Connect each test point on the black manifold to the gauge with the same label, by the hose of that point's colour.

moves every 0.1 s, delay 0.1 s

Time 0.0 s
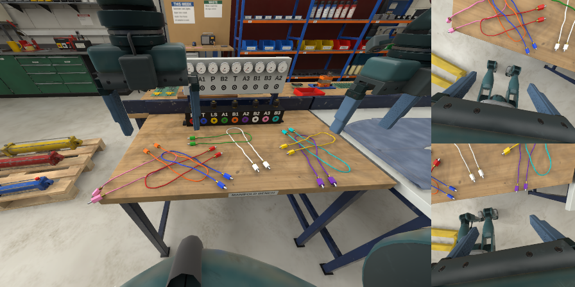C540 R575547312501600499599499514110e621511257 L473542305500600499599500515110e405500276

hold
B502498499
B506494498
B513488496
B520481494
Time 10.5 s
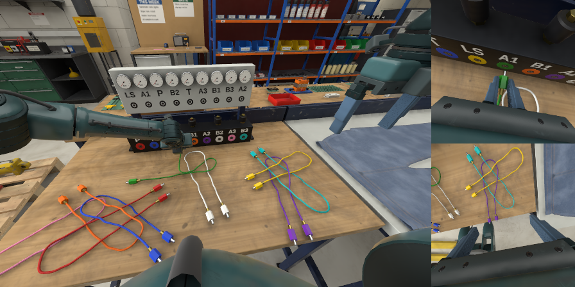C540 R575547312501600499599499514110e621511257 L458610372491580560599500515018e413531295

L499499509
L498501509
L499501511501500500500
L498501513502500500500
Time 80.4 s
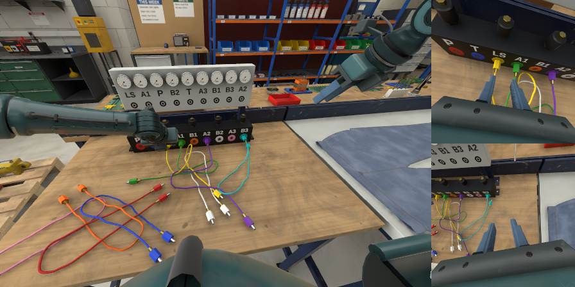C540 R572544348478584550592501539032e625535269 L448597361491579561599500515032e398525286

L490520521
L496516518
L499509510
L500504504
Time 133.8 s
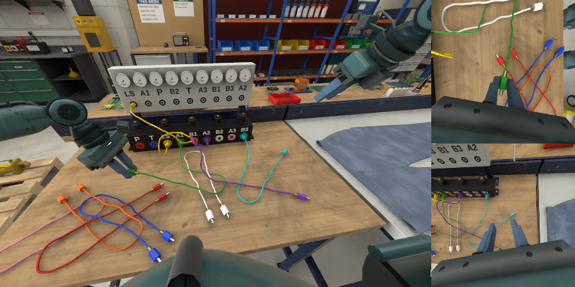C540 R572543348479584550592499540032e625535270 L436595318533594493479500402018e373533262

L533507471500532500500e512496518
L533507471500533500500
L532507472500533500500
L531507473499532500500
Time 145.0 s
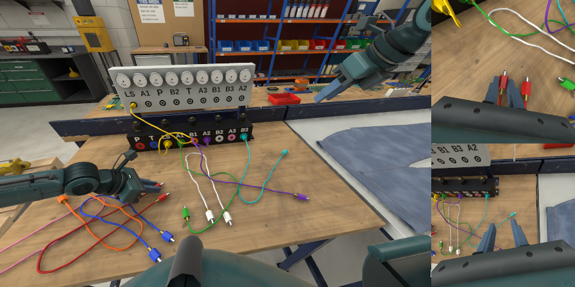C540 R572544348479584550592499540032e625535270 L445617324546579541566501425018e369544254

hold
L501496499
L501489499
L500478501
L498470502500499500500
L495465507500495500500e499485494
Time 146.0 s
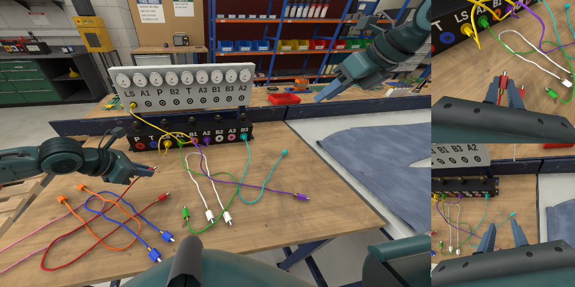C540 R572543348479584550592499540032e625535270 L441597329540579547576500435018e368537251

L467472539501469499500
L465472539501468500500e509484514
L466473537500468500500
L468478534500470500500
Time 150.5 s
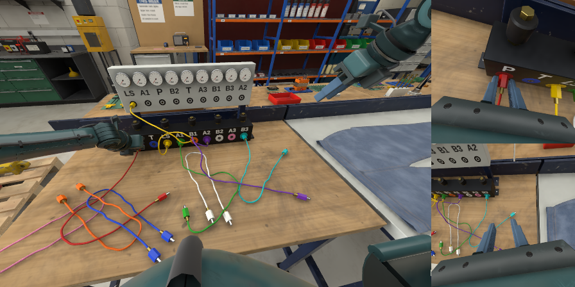C540 R572543348479584550592499540032e624535270 L413609368491577563599500515027e381539274

hold
hold
hold
L501496497500500500494
L501490492
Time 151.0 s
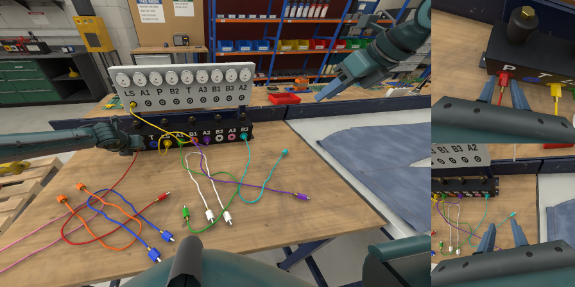C540 R572543348479584550592499540032e624535270 L412609368491577563599500515032e381539274

L502481486
L502474481
L503469478
L503467478e490484481
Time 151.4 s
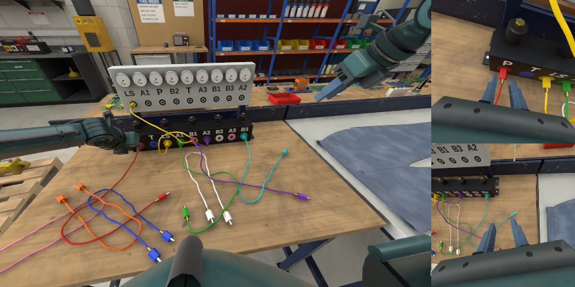C540 R572543348479584550592499540032e624535270 L413600361491577563599500515026e378536269

L504467479500500501500
L504467480500501501500
L509472480500506500500
L515480480500513500500
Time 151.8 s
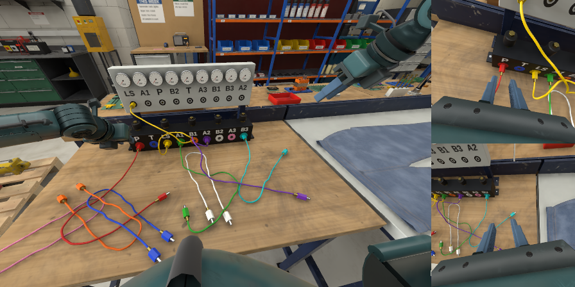C540 R572543348479584550592499540032e624535270 L415586353491577563599500514026e374530262

L524491478500521500500
L531501477499528500500
L535507474499532500500e493504486
L535509471500533500500e494505487
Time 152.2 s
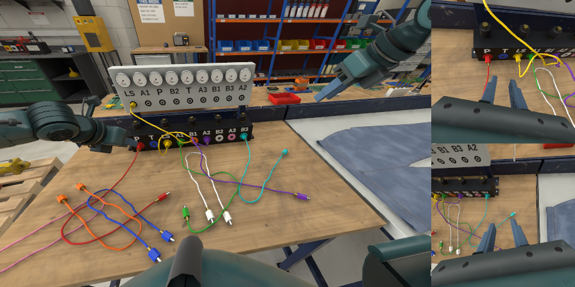C540 R572543348479584550592499540032e625535270 L426583343512578562598500481026e370531254

L534509467500533500500e494506487
L533509465500534501500e495506489
L532509463500534501500
L530509461500534500500
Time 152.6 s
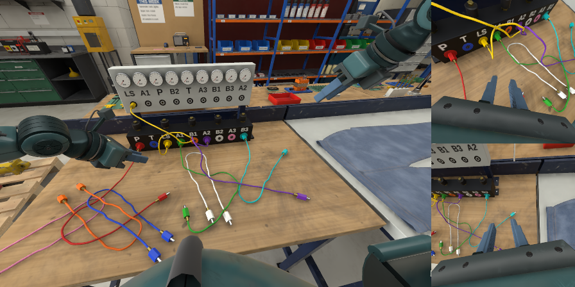C540 R572543348479584550592499540032e625535270 L440587330539578549578500438026e368533249

L528509459500534500500
L525509458500534501500
L523510456500534501500
L520510455500534501500e501504504
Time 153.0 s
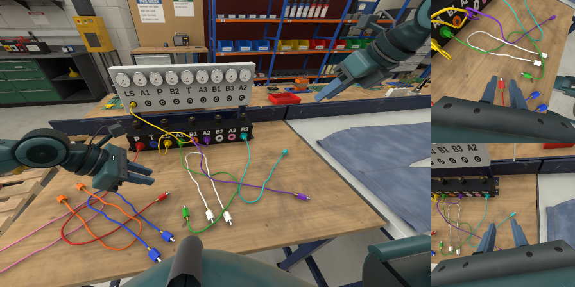C540 R572543348479584550592499540032e625535270 L451591312557578525540500408026e366536247

L517509454500534501500e501503505
L515509454500534500500e502503507
L512510454500534500500
L509510455500534501500
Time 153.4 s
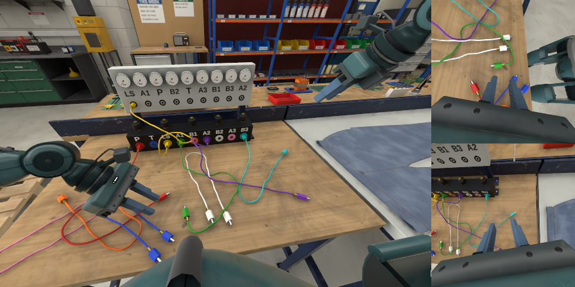C540 R572543348479584550592499540032e625535270 L459595293562578495492500400026e367538249

L506511458501532501500
L503513462500529500500
L501517472500522500500e504504512
L501520482500515500500e504503512
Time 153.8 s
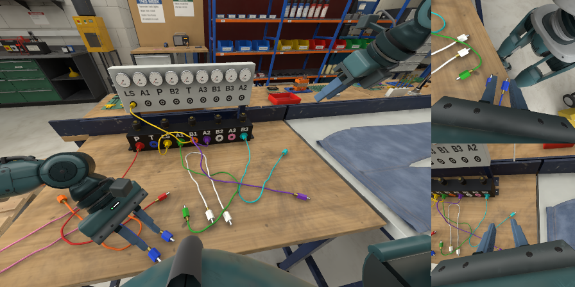C540 R572543348479584550592499540032e624535270 L461600276554578469450500413026e368540254

L501518492
L500513498
hold
hold
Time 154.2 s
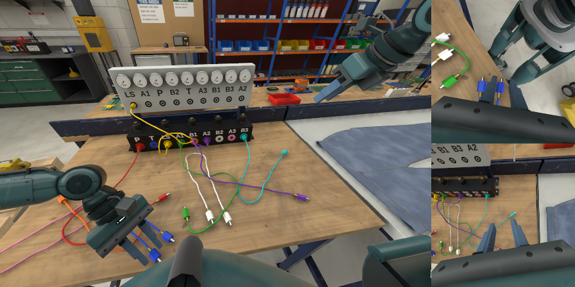C540 R572544348479584550592499540032e625535270 L461607273551579464443500418026e370543257

hold
hold
L500500500
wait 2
L499503501
L498506502500501500500
L496511503
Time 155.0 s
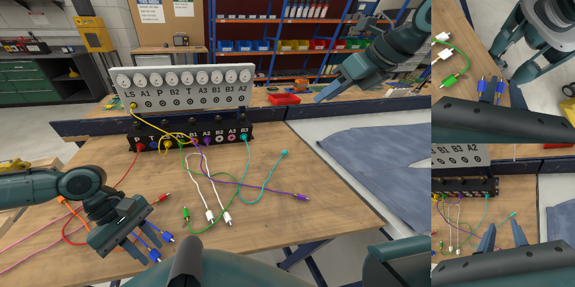C540 R572544348479584550592499540032e625535270 L461608273551579465443500418026e370543257

L496514503
L497517502
L499516501
L499512500
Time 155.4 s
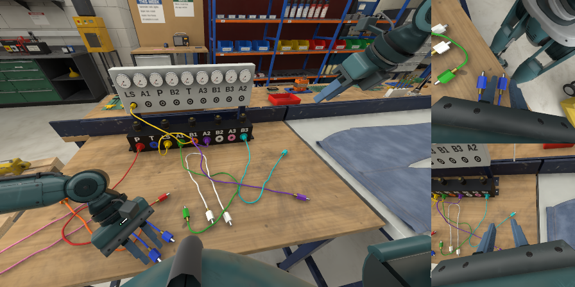C540 R572544348479584550592499540032e625535270 L459614274550579464442500419026e370547258

L500508501
hold
L500501500
L500501500500500500474
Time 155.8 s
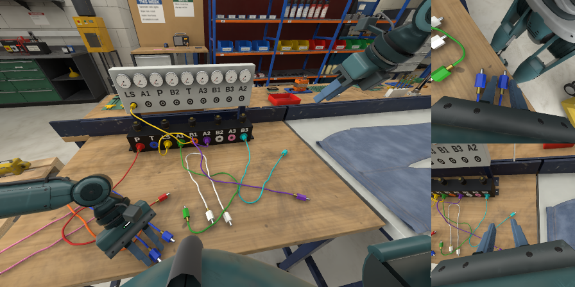C540 R572544348479584550592499540032e625535270 L459617274550579464442500419026e371547259

hold
hold
hold
hold
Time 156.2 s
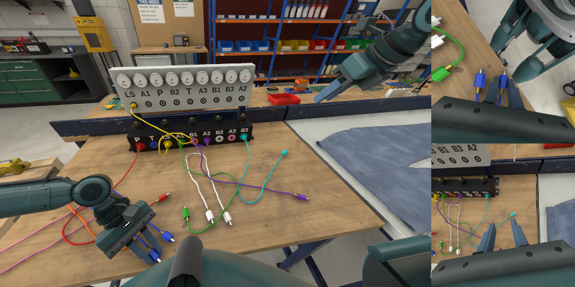C540 R572544348479584550592499540032e625535270 L459617274550578464442499419018e371547259

hold
L501495501
L500488501
L500478500
L499470502500498500500e497485492
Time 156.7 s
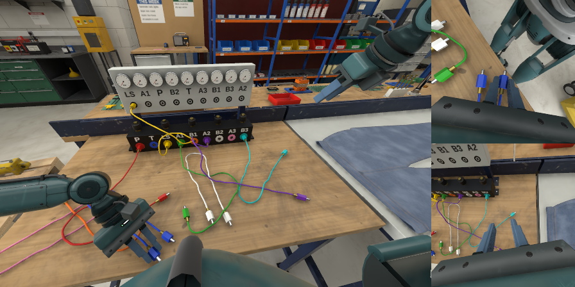C540 R572544348479584550592499540032e625535270 L459612274550579464442500418018e370546257

L499465510500493500500
L499465519499486500500
L498469530499478499500
L497474539500471499500
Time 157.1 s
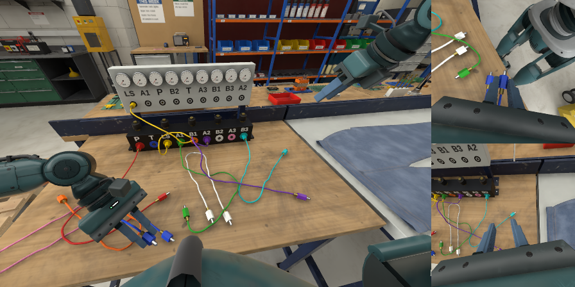C540 R572543348479584550592499540032e624535270 L459598280555579471454500411018e369540254

L495479545500468499500
L494484546500467499500e498493492
L492487546500467499500e499491494
L491488546500467500500
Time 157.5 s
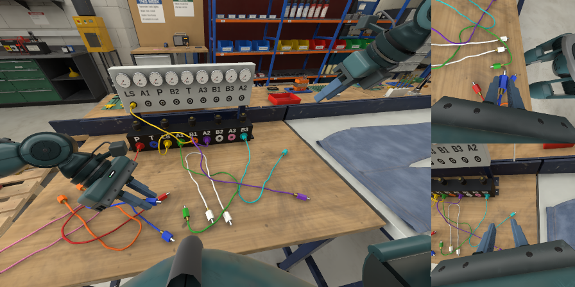C540 R572543348479584550592499540032e625535270 L457591298563578499499500400018e367538249

L489489546500467500500
L487489546500467499500
L485490545500467499500
L484490544500467499500e506485509
